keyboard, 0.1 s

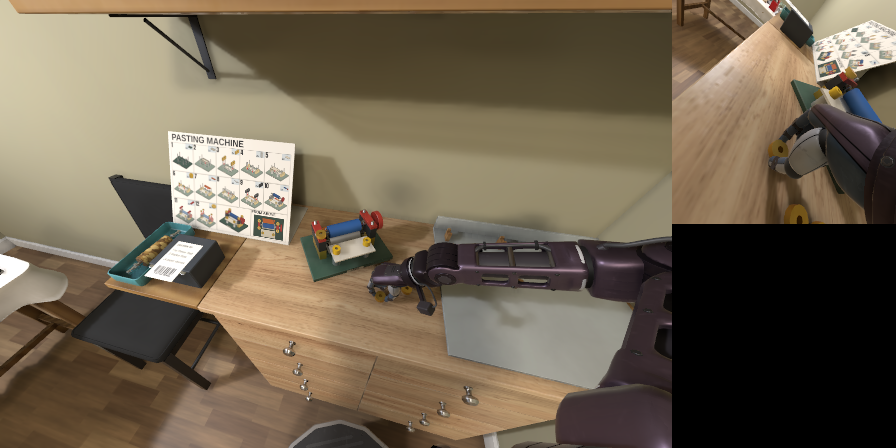R 110 512 289, 0 100 0, -88 0 47, 10, tips 13 23 104, 14 55 105, 6 37 57, -8 34 51, -17 33 46. Base. Camera 526, 0 68 73, 100 0 0

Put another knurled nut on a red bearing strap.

> r1 x10
